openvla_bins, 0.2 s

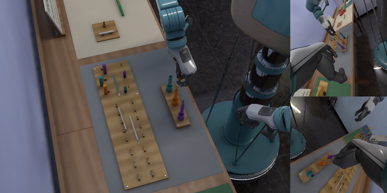R 121 -62 1170, -16 49 85, 54 77 -34, 0, tips 16 39 124, 20 43 123, 4 57 126. L 320 96 1022, 0 58 82, 78 51 -35, 29, tips 16 -17 107, 16 -77 108, 6 -44 75. Base. Camera 1097, 0 -57 -82

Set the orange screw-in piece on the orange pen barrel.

129 132 133 128 128 128 1 128 128 128 128 128 128 128 128 128 128 128 128 128 128 128 77 128 128 128 128 128 128 128 128 128 128 128 128
